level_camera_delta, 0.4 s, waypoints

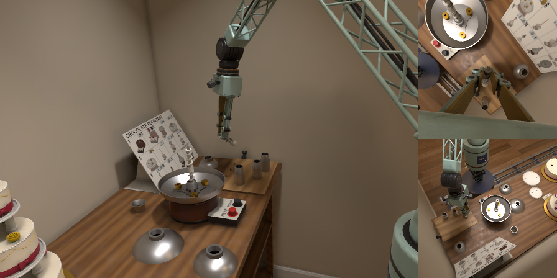R 29 421 1269, -14 99 -3, -34 -1 94, 22. Camera 665, -2 33 94, 100 7 0

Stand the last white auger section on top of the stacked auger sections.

R445408409478488549488
